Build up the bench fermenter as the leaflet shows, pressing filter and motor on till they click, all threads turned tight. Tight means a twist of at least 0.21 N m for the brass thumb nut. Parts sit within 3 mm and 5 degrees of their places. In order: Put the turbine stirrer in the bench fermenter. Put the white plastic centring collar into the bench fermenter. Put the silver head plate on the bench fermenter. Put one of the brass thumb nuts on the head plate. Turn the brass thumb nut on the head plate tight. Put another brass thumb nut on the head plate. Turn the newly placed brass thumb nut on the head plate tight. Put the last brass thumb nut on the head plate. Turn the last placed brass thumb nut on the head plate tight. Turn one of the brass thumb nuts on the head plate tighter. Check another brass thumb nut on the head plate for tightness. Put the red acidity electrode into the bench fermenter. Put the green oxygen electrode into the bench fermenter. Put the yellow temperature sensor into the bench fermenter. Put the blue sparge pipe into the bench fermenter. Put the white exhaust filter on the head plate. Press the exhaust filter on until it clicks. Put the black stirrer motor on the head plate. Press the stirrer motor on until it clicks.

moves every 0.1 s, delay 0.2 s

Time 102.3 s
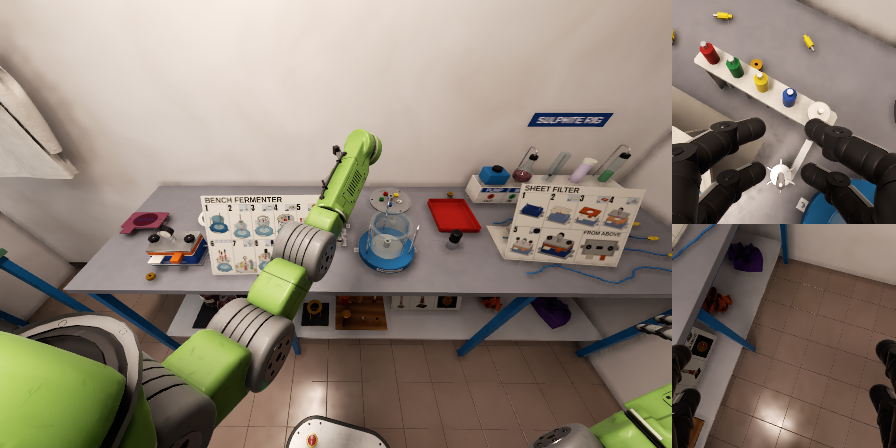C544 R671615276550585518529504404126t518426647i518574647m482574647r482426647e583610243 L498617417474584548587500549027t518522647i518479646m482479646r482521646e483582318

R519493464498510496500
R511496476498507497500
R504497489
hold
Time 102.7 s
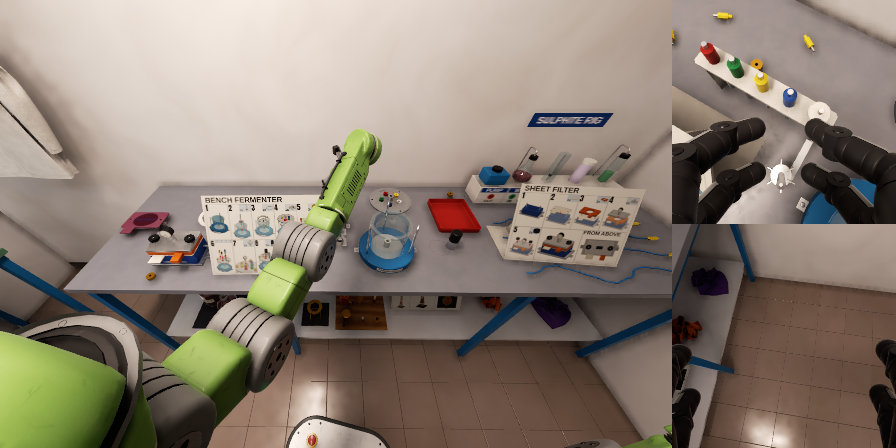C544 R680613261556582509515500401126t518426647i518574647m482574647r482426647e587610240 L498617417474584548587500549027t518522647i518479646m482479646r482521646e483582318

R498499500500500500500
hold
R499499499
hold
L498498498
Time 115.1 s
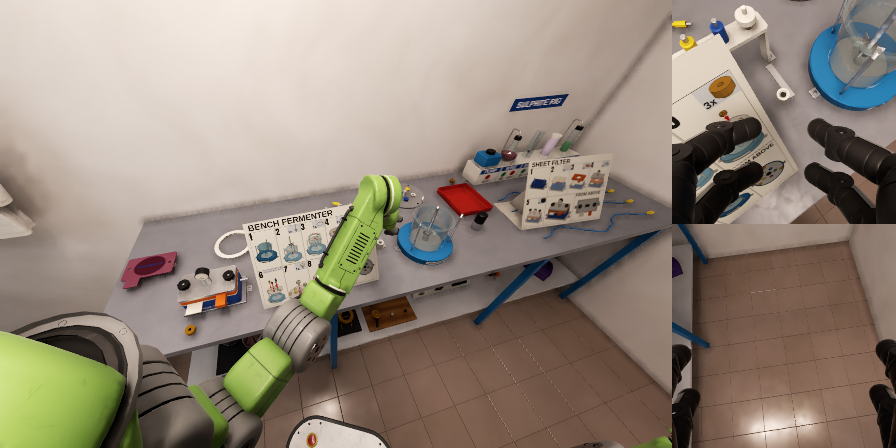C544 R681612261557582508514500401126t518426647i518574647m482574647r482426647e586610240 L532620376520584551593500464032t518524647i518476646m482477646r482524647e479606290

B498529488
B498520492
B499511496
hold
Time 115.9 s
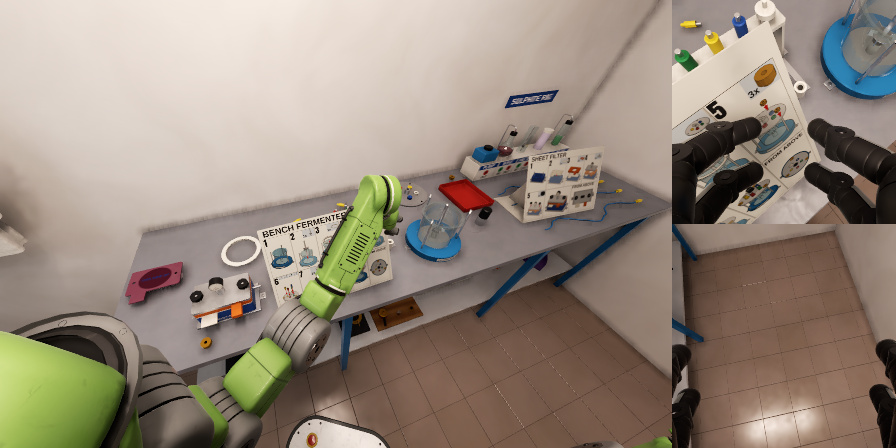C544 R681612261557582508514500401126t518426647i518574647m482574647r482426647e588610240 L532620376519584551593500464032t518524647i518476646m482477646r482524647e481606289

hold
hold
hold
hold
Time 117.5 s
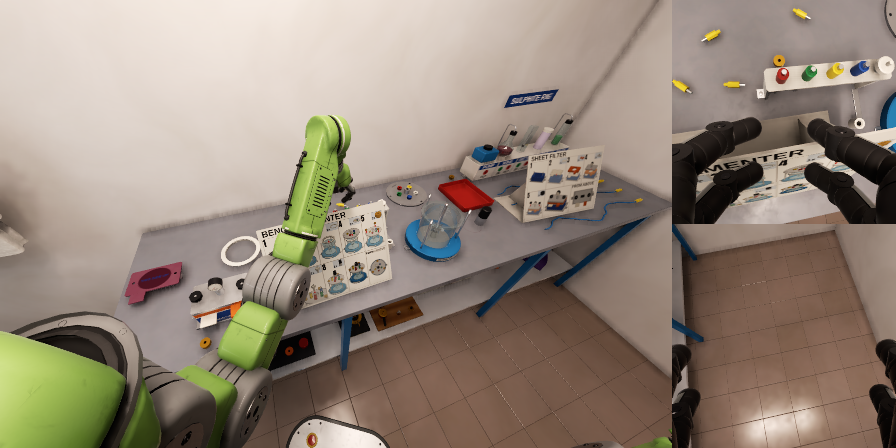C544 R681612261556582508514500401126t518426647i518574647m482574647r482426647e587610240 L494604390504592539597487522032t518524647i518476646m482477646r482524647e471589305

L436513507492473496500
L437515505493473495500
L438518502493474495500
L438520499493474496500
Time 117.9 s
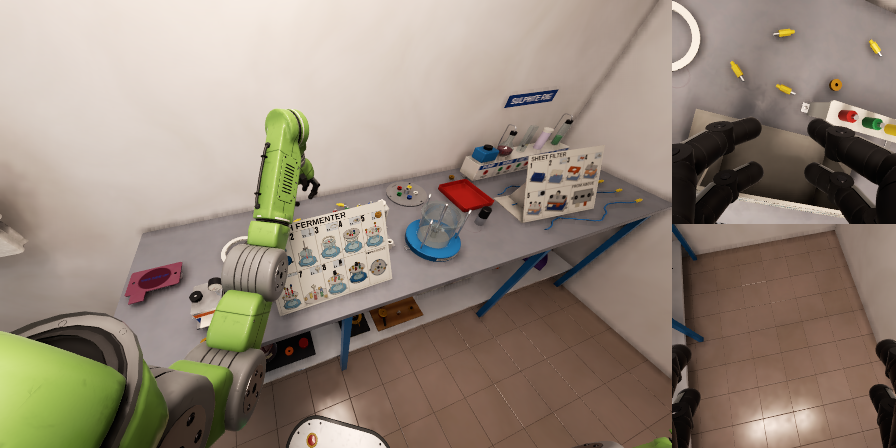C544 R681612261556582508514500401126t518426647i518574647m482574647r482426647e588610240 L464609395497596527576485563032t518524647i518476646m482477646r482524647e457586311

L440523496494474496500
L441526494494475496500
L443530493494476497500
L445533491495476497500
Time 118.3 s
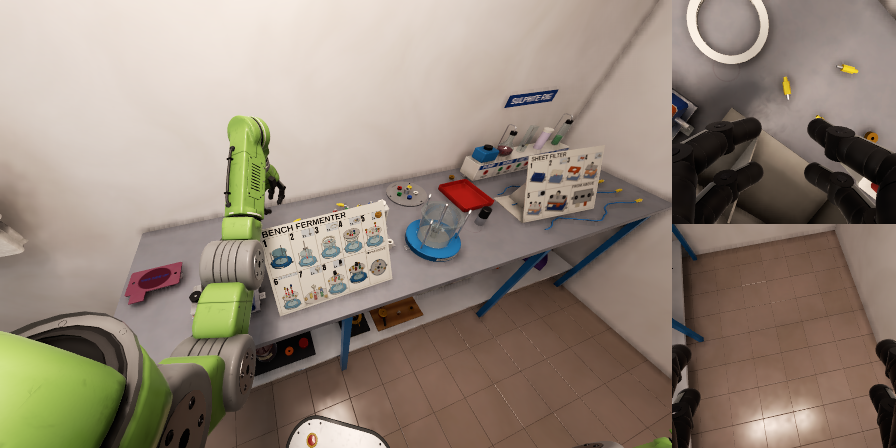C544 R681612261556582508514500401126t518426647i518574647m482574647r482426647e588610240 L441617394496598517549487586032t518524647i518476646m482477646r482524647e448587314

L448538489495477497500
L452542489496479497500
L458546489496481498500
L464550489497484498500
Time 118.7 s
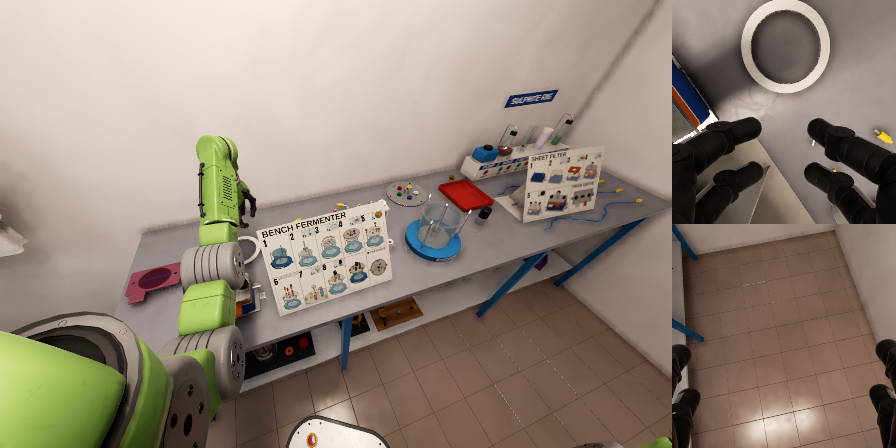C544 R681612261557582508514500401126t518426647i518574647m482574647r482426647e588610240 L418631391497600507516494599032t518524647i518476646m482477646r482524647e437593315

L473550491498488499500
L482547493499492499500
L490539496500496500500
L497529498500498500500
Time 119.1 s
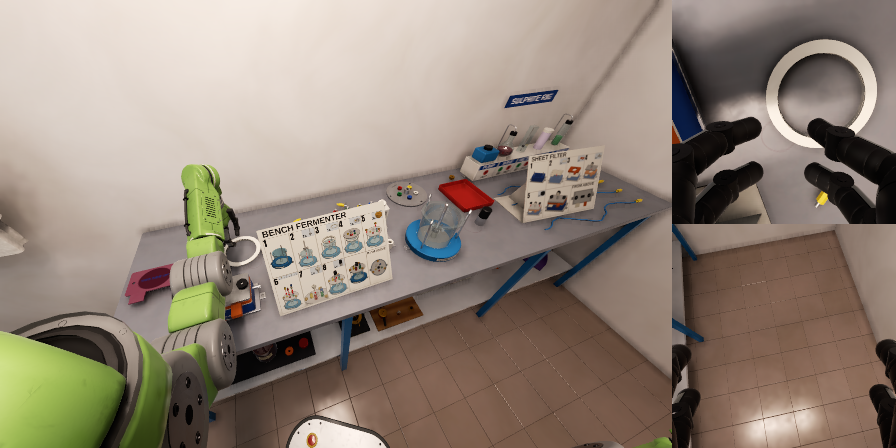C544 R681612261557582508514500401126t518426647i518574647m482574647r482426647e588610240 L402655386500600500490500600032t518524647i518476646m482477646r482524647e428602314

L500515499
hold
L500500499
hold
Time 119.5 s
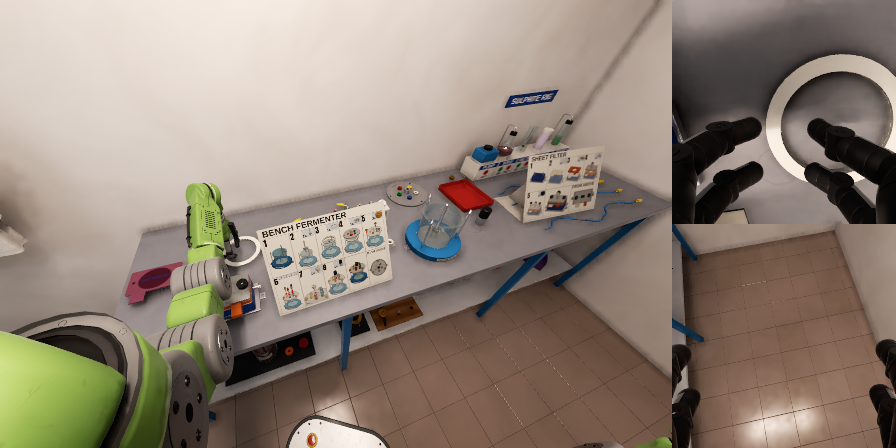C544 R681612261557582508514500401126t518426647i518574647m482574647r482426647e588610240 L400665385501600499487501599032t518524647i518476646m482477646r482524647e428605314

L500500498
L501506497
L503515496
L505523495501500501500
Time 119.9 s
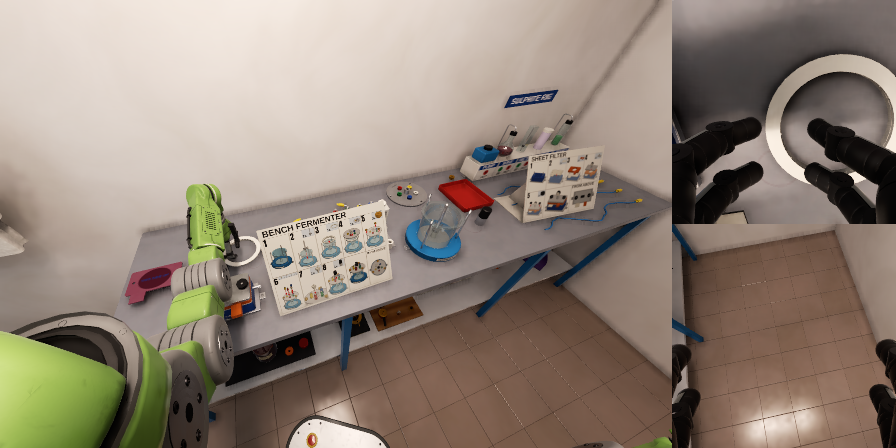C544 R681612261557582508514500401126t518426647i518574647m482574647r482426647e588610240 L400666385500600500487500599032t518524647i518476646m482477646r482524647e428606313

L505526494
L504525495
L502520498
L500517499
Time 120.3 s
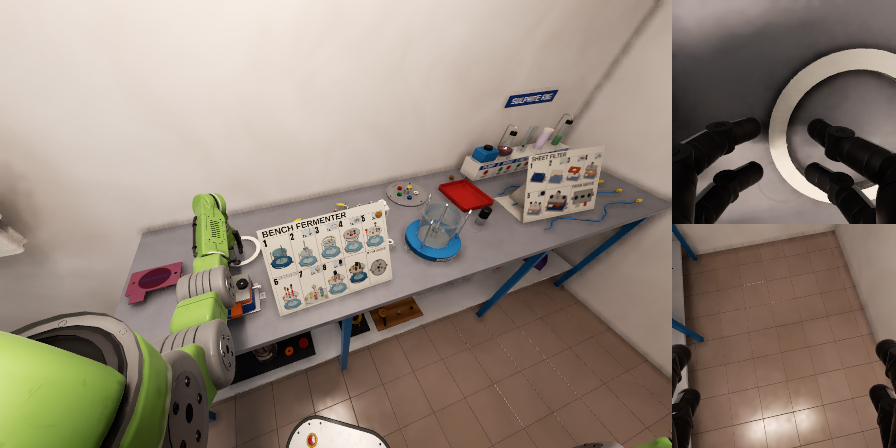C544 R681612261557582508514500401126t518426647i518574647m482574647r482426647e588610240 L402674383499600500487500599032t518524647i518476646m482477646r482524647e429610311

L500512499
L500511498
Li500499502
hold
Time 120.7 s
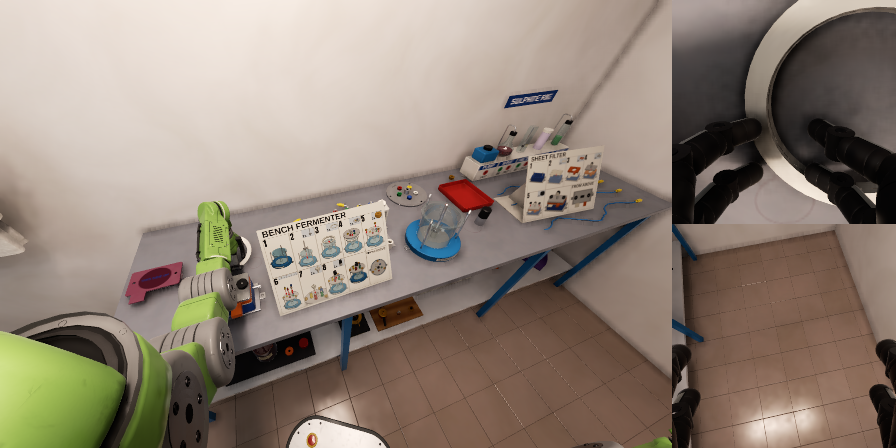C544 R681613261556582508514500401126t518426647i518574647m482574647r482426647e588610241 L402681384499600500487499599031t518524647i518476645m482477646r482524647e429611312

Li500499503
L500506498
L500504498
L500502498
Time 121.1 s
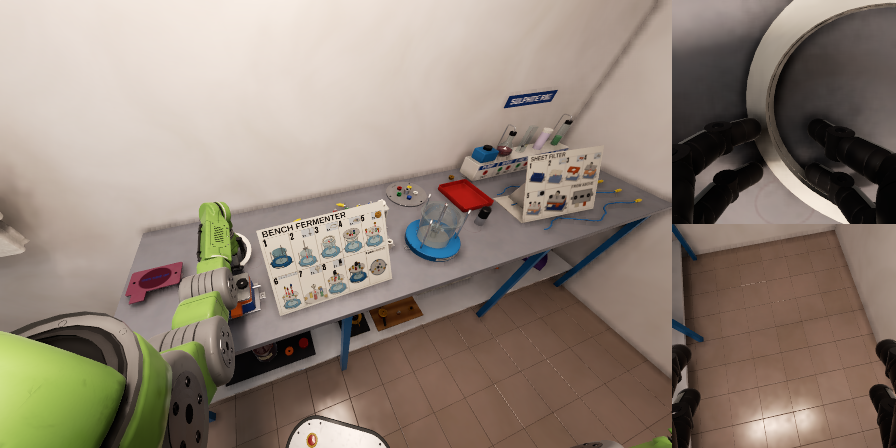C544 R681613262556582508514500401126t518426647i518574647m482574647r482426647e588610241 L402681384498600500487500599032t518524647i518476646m482477646r482524647e429611313

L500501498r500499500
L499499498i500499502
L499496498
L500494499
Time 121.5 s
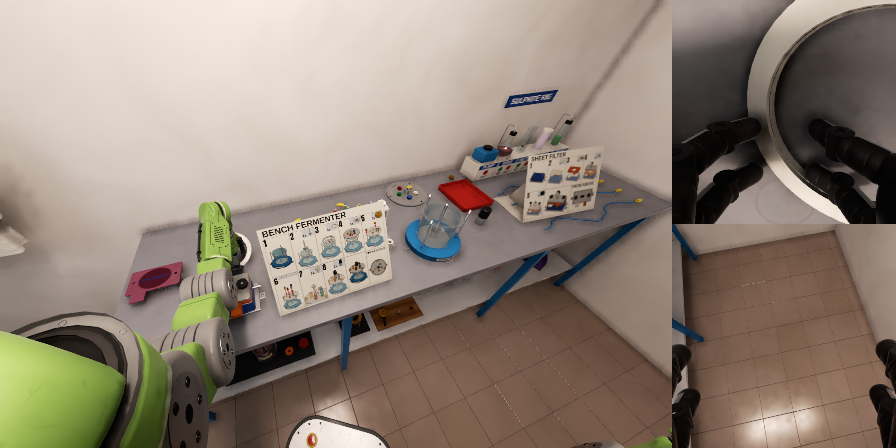C544 R681612261557582508514500401126t518426647i518574647m482574647r482426647e588610241 L402680384499600500487500599032t518524647i518475647m482477646r482524647e430611311

L500491499
L499487498i500499500
L492483495i500500499
L486481491r500501500
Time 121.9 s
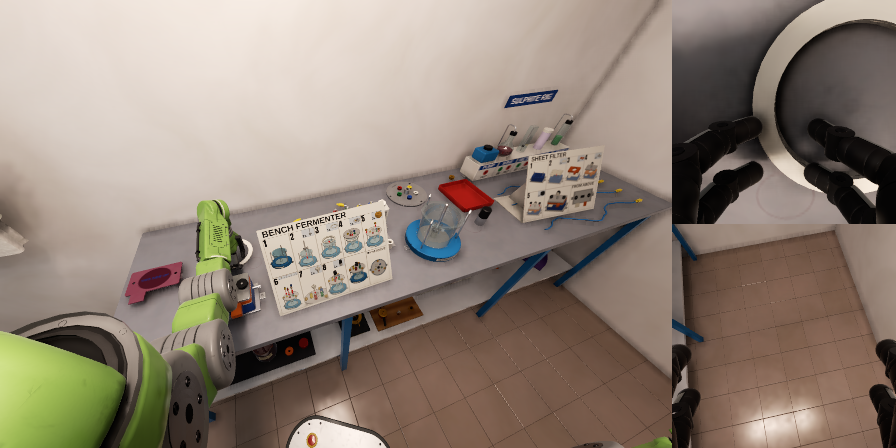C544 R681612261557582508514500401126t518426647i518574647m482574647r482426647e588610240 L402678383499600500487500599032t518524647i518476648m482477646r482523647e430611311

L483484489i500500499
L483488490i500500499
L490494493
hold
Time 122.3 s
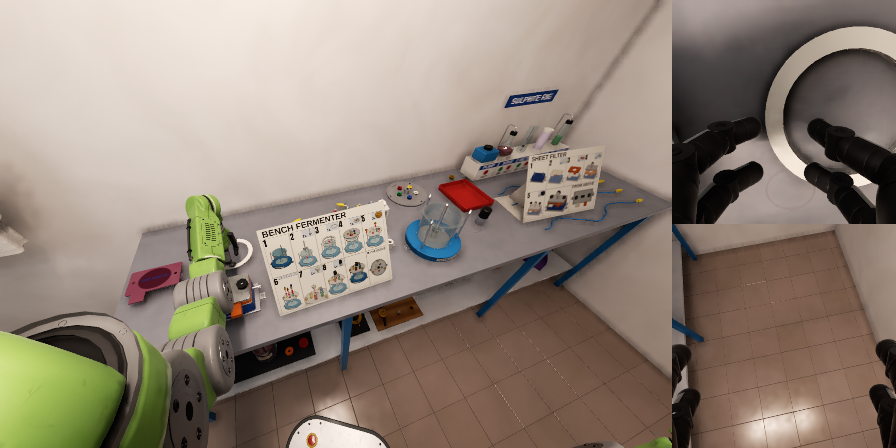C544 R681612261557582508514500401126t518426647i518574647m482574647r482426647e588610240 L397671381499600501487499599032t518524647i518476647m482477646r482524647e428611309

L500500499
hold
hold
hold
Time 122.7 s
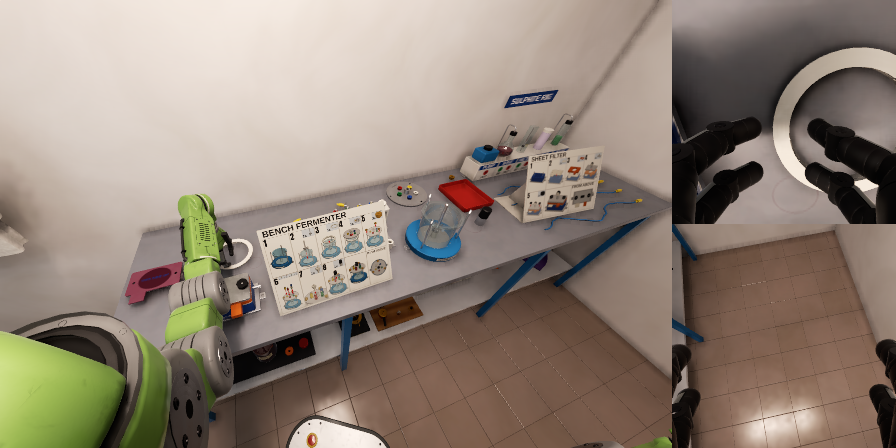C544 R681612261557582508514500401126t518426647i518574647m482574647r482426647e588610240 L395670379499600500487499599032t518524647i518476647m482477646r482524647e427610308

L500499499
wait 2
L501509499
L501518499500500499500
L501523499
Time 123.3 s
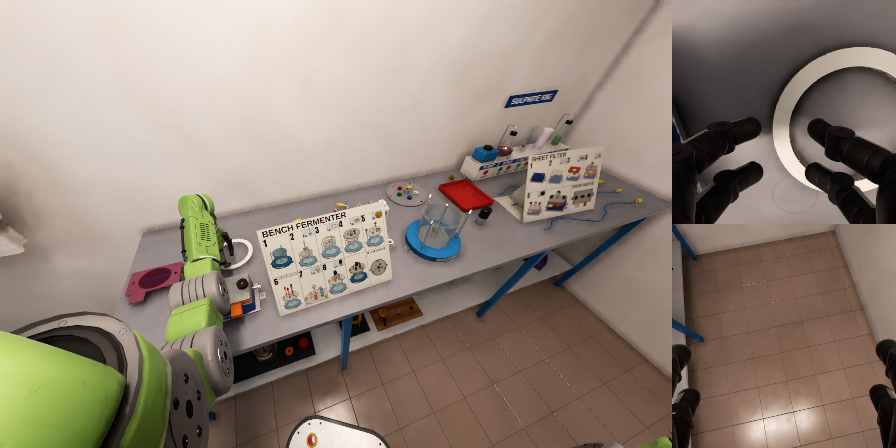C544 R681612261557582508514500401126t518426647i518574647m482574647r482426647e588610240 L395670379499600501487499599032t518524647i518476647m482477646r482524647e427610309

L500522500
L500519499
L500514499
L500508499
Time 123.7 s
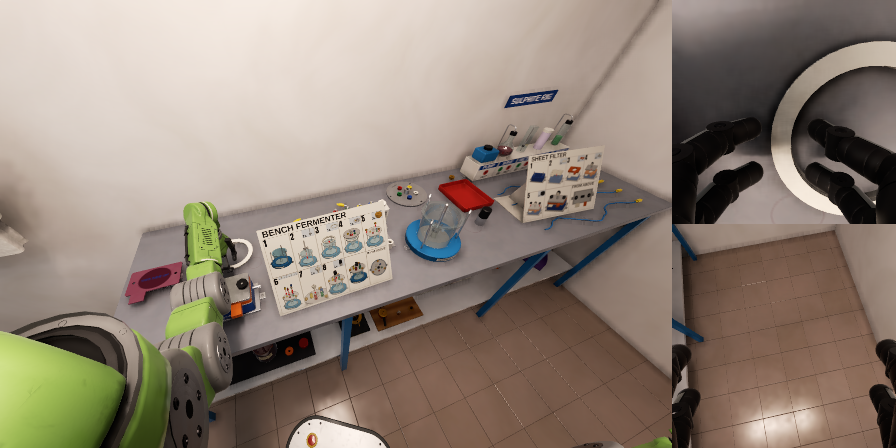C544 R681612261557582508514500401126t518426647i518574647m482574647r482426647e588610240 L395680379500600500487500599032t518524647i518476647m482477646r482524647e427612309

hold
hold
hold
Lt500497499i500502500m500502500r500497500
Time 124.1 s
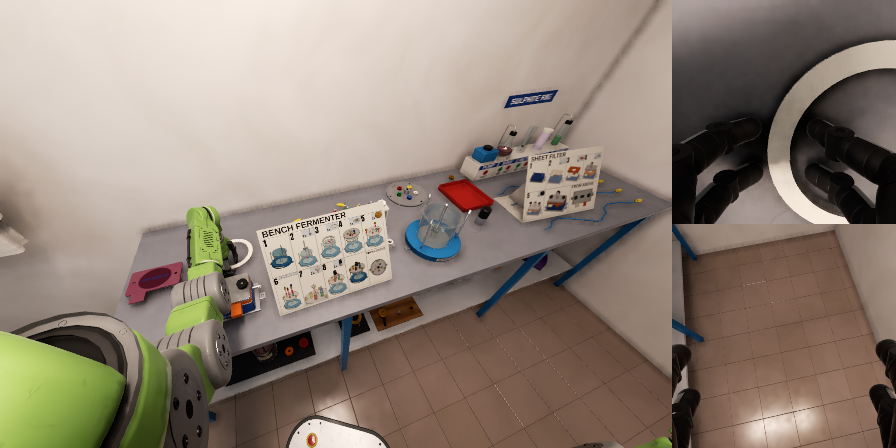C544 R681612261556582508514500401126t518426647i518574647m482574647r482426647e588610241 L395682380500600501487499599031t518524647i518476646m482477646r482524646e426612310

Lt500495499i500504500m500504500r500495500
Lt500495500
Lt500496500m500504500r500495500
Lt500496500i500504500m500504500r500495500
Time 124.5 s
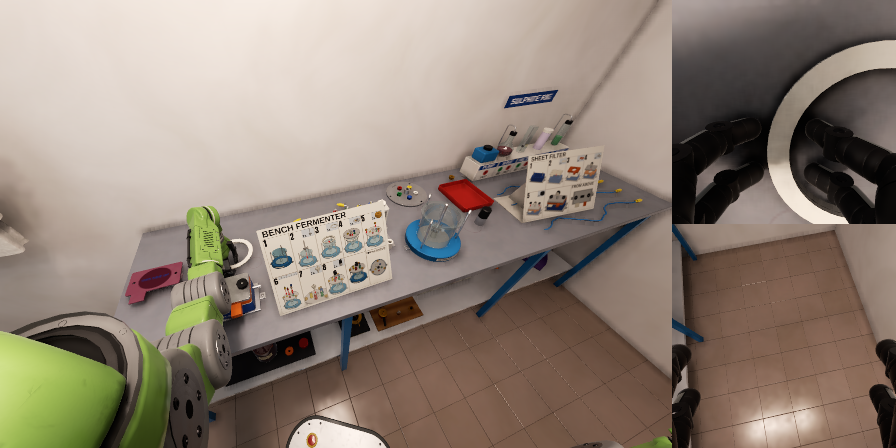C544 R681612261557582508514500401126t518426647i518574647m482574647r482426647e588610241 L395682380500600501487499599027t518520646i518477646m482479646r482522646e426612310

Lt500496500
Lt500496500i500504500m500504500r500495500
Lt500496500i500504500m500504500r500495500
Lt500496500
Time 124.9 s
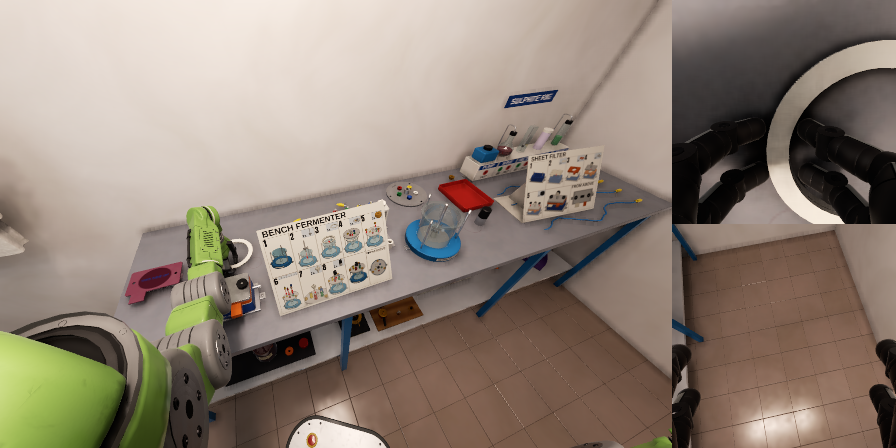C544 R681612261557582508514500401126t518426647i518574647m482574647r482426647e588610241 L395682380500600501487499599020t518516646i518480646m482482646r482519646e426612310

Lt500501500i500504500m500499500r500495500
Lt500501500i500499500r500495500
Lt500499500i500501500m500501500r500499500
Lt500487495i500517494m500518494r500483493
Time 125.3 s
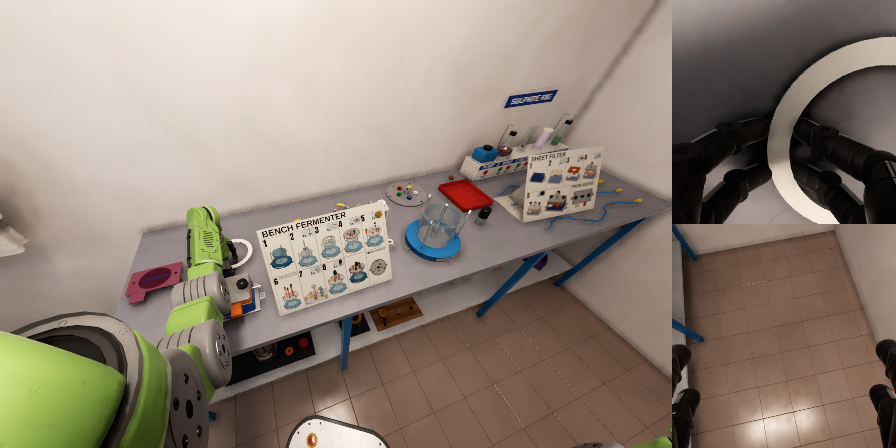C544 R681612261557582508514500401126t518426647i518574647m482574647r482426647e588610241 L395682380500600501487499599015t518514647i518482646m482484646r482515647e426612310

Lt500476487i500533483m500534482r500468481
Lt500470481i500542473m500542472r500459471
Lt500471482r500460472
Li500540474m500540473r500461473
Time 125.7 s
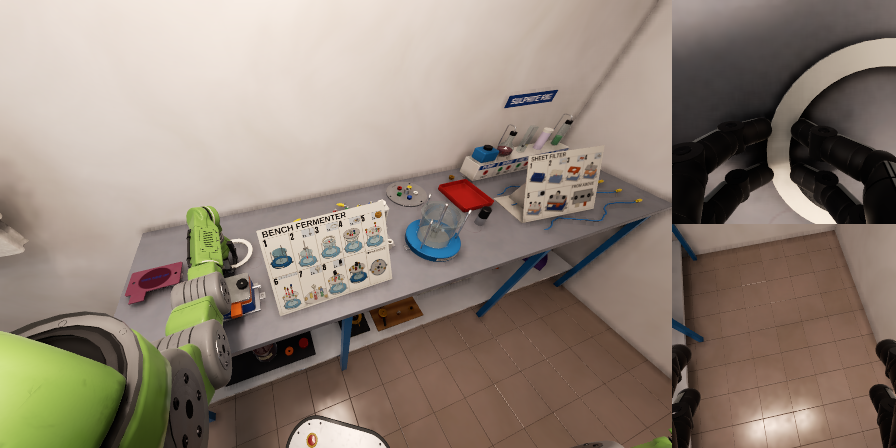C544 R681612261557582508514500401126t518426647i518574647m482574647r482426647e588610241 L395682380500600501487499599011t518511646i518484646m482486646r482512646e426612309

Lt501473484
hold
R499499501 L500501499
R497499508500498500500 L499496500
R494498518500496500500 L499488502499499500500
R490497531500493500500 L498476505499498500500
R487497541500490500500 L497466507500497500500
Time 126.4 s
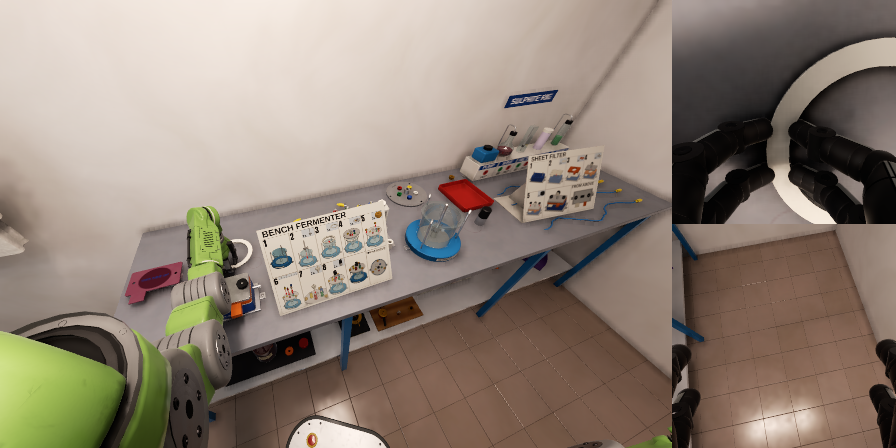C544 R681612263556582509515500401126t518426647i518574647m482574647r482426647e588610241 L395682380500600500487500599009t518510645i518484645m482486645r482511645e426612309

R483497547500488500500 L497458509500496499500
R480497548501488500500 L497452510499495499500
R481497542501490500500 L496449511499495499500
R484498532501492500500 L496449511499496500500
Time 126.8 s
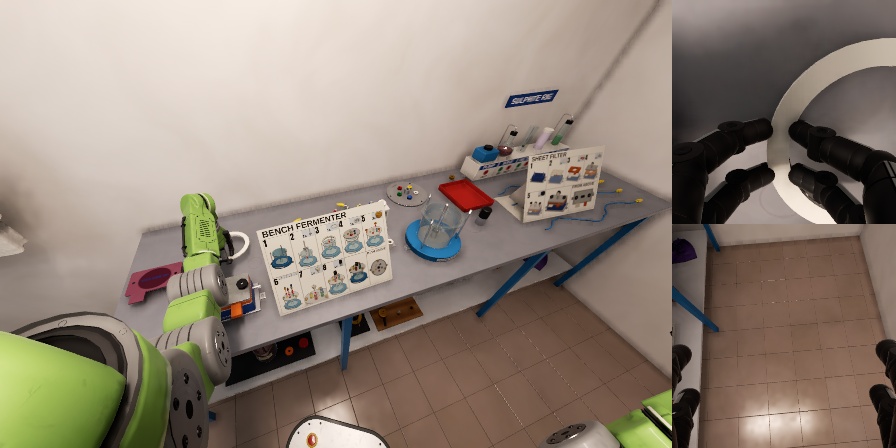C544 R675611279555582516528499404126t518426647i518574647m482574647r482426647e587609246 L394669383501600500483500599009t518510645i518485645m482486645r482511645e425606312

R491498517501495500500 L496448511499496500500
L497448511499495499500
L497449510499495499500
R501500498500500500500 L497450510499495500500
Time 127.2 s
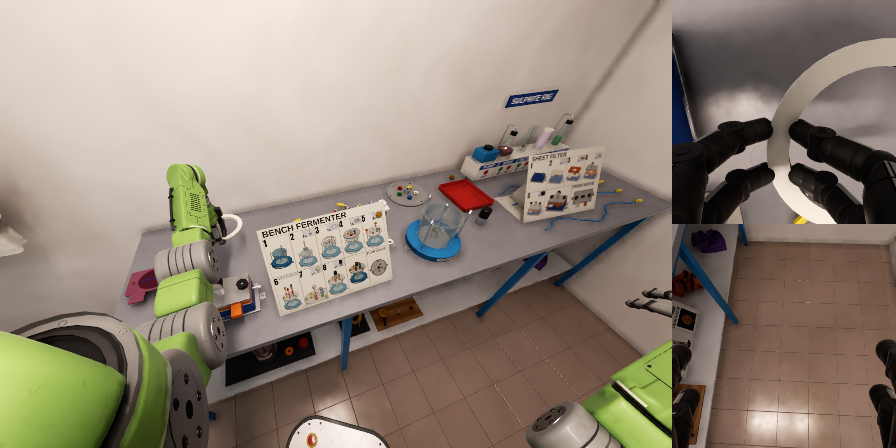C544 R669610293553582522539500408126t518426647i518574647m482574647r482426647e585609250 L393648388501600498476502597009t518510645i518485645m482486645r482511645e423593318

L498456509499496500500
R500500499 L498465507499497500500
L499479503500498500500
hold
